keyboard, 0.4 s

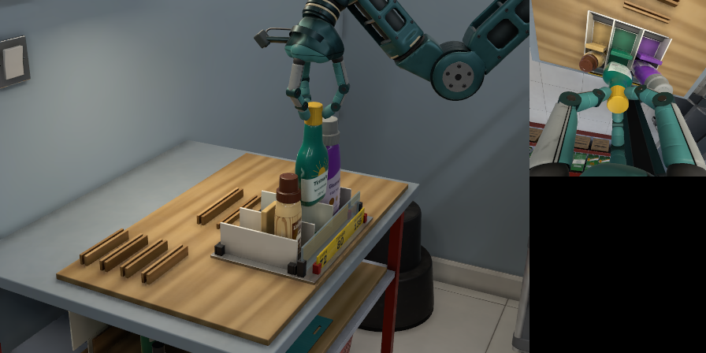R 85 383 1232, 0 100 0, 68 0 74, 25, tips 0 -20 152, 17 10 151, -20 11 151. Base. Camera 1519, 0 38 92, 100 0 0

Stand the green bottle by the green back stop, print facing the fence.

> f9 e1 x15
